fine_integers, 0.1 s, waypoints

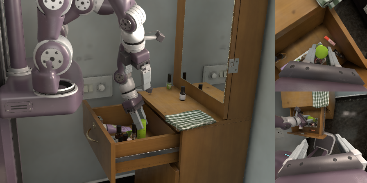R 322 -125 943, 16 36 -92, 39 -88 -28, 94. L 400 108 658, 34 -25 -91, -59 -81 0, 36. Base. Camera 79 -1214 1299, 21 92 -34, 98 -21 2
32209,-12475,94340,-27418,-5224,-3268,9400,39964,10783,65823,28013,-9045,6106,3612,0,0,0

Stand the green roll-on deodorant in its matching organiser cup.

32145,-12406,94362,-27417,-5227,-3273,9400,39966,10783,65651,28015,-9041,6103,2660,0,-12,-5
